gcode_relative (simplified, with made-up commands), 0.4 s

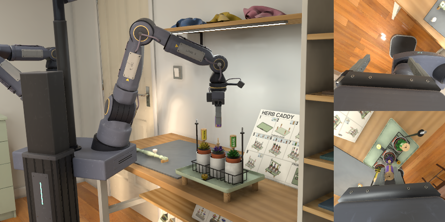R 136 -600 277, 0 1 -100, -97 -25 -1, 23. L 220 268 339, 0 0 -100, 0 -100 0, 110. Base. Camera -1239 -980 564, 90 39 -17, 39 -92 -4

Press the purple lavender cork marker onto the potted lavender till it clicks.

T1 G91 G1 X-0.1 Y-0.7 Z-8.9 A0.0 B0.0 C0.2 S0.0
T2 G91 G1 X0.8 Y0.4 Z-0.3
